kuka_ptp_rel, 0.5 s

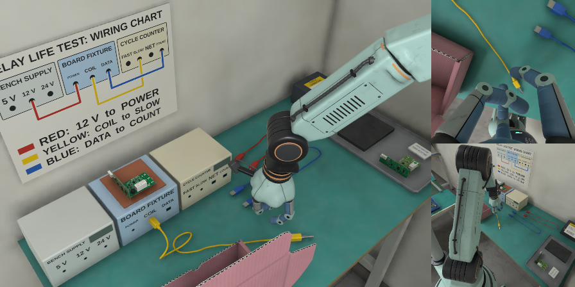R joints -36 25 108 -16 35 144, 395 277 902, 12 1 -99, -11 -99 -2, 31, tips 0 28 102, 18 11 147, -18 11 146. Torso joints 255. Base. Camera -19 764 1681, 57 -48 -67, -64 -77 0

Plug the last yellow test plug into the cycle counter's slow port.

PTP_REL {A1 3.13, A2 -0.93, A3 5.86, A4 4.05, A5 1.66, A6 17.53}
GRIP(30.9)
